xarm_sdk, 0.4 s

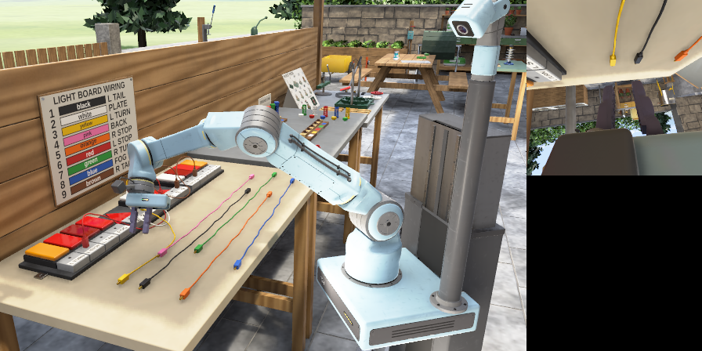R 686 -66 942, 20 53 -82, -94 35 0, 22. Base. Camera 631 1047 1460, -23 -91 -33, -97 24 0
arm.set_servo_cartesian([686.2, -65.6, 942.4, -180.0, 34.7, -110.6])
arm.set_gripper_position(257)
base.move(0.0, 0.0, 0.0)

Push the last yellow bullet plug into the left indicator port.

arm.set_servo_cartesian([699.8, -38.5, 897.3, -179.5, 48.0, -123.3])
base.move(-0.1, -0.1, 0.0)
